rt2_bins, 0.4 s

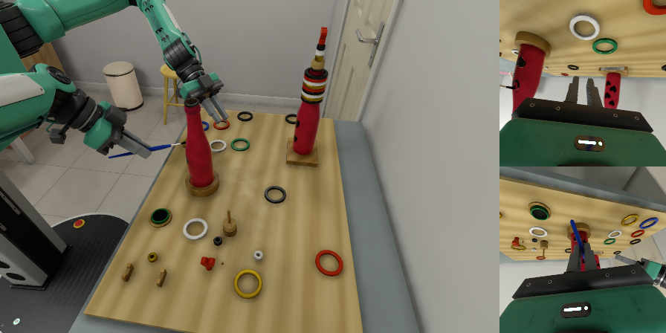R 489 -10 144, 57 21 -79, -34 94 0, 8. L 635 177 120, 60 -51 -61, 65 76 -1, 16. Base. Camera 763 -465 542, -5 73 -69, 100 8 1

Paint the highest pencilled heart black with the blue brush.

0 126 126 122 128 128 128 255 128 128 128 128 128 128 218 128 128 128
